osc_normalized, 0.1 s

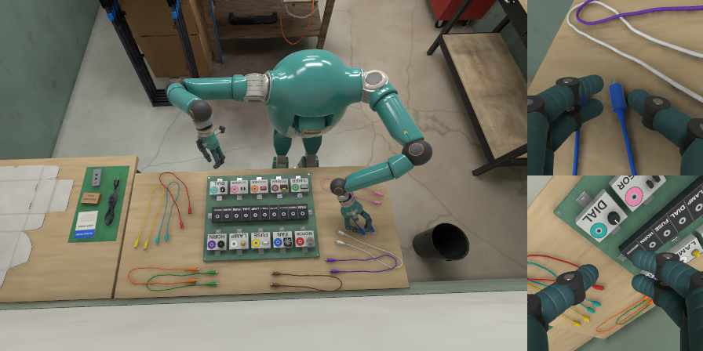R 331 -421 1053, 33 0 -94, 61 77 22, 28, tips 0 -23 145, 12 22 146, -12 22 146. L 588 198 852, 65 49 -58, 26 -86 -43, 20, tips 0 20 145, 12 -18 146, -12 -18 146. Base. Camera 766 -232 1951, -38 1 -93, 4 100 -1

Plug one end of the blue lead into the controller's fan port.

[0.000, 0.000, 0.000, 0.000, 0.000, 0.000, 0.55, 0.000, 0.000, 0.000, 0.000, 0.000, 0.000, 0.000, 0.000, 0.000, 0.004, 0.002, -0.041, 0.000, 0.000, 0.000, 0.84, 0.000, -0.053, -0.021, 0.000, 0.040, -0.014, 0.000, 0.040, -0.014, 0.000, 0.000, 0.000]
